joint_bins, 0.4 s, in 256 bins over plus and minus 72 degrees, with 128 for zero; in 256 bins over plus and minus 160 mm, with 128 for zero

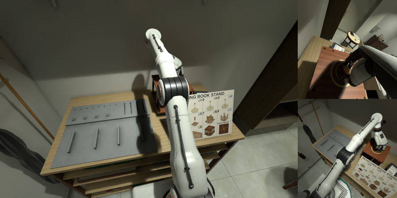R joints 2 49 38 -85 133 58, 727 -159 1082, 0 -1 -100, -42 -91 1, 31, tips 21 41 177, 34 93 178, 9 93 178, -14 57 90, -31 56 81. Torso joints 495. Base. Camera 24 140 1568, 72 -14 -67, -19 -98 0

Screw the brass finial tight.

128 121 139 136 114 133 57 128 128 128 128 128 128 128 128 128 128 128 130 128 128 130 128 128 128 128
